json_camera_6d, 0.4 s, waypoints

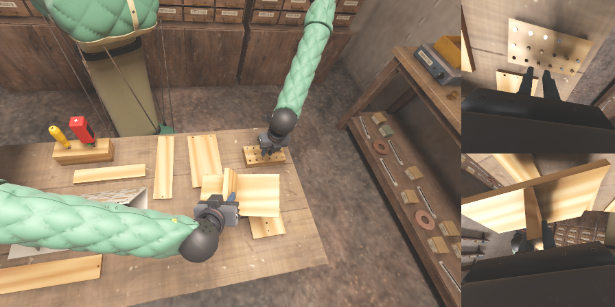R -6 128 668, 30 -27 91, -95 4 32, 16. L 150 -3 931, -13 51 85, 97 -9 21, 20. Base. Camera 868, 13 -51 -85
{"right": {"position": [-0.006, 0.128, 0.668], "rotation": [0.120, 0.962, 0.244, -0.945, 0.035, 0.324], "gripper": 0.016}, "left": {"position": [0.150, -0.003, 0.931], "rotation": [-0.185, -0.854, 0.486, 0.974, -0.092, 0.208], "gripper": 0.020}, "base": [0.000, 0.000, 0.000]}

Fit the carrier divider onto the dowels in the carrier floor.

{"right": {"position": [0.009, 0.053, 0.682], "rotation": [0.176, 0.980, 0.090, -0.680, 0.055, 0.731], "gripper": 0.000}, "left": {"position": [0.148, 0.006, 0.949], "rotation": [-0.184, -0.855, 0.485, 0.974, -0.094, 0.206], "gripper": 0.020}, "base": [0.000, 0.000, 0.001]}
